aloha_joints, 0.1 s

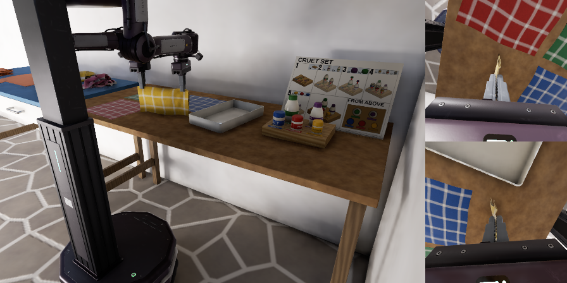R joints -4 -6 -3 96 -67 -96 -38, 382 -110 938, 0 0 -100, -95 -30 0, 2. L joints -15 3 -16 108 -46 -93 -10, 321 85 938, 0 0 -100, 95 30 0, 2. Torso joints 946. Base. Camera -568 -924 1232, 75 52 -41, 56 -83 -1
[-0.270, 0.046, -0.287, 1.883, -0.794, -1.618, -0.183, 0.02, -0.071, -0.096, -0.055, 1.680, -1.169, -1.679, -0.662, 0.02, 0.946, 0.000, 0.000, 0.000]

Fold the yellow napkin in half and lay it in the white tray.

[-0.253, 0.046, -0.308, 1.870, -0.727, -1.622, -0.090, 0.03, 0.048, -0.096, -0.062, 1.557, -1.207, -1.670, -0.746, 0.02, 0.946, 0.000, 0.000, 0.000]
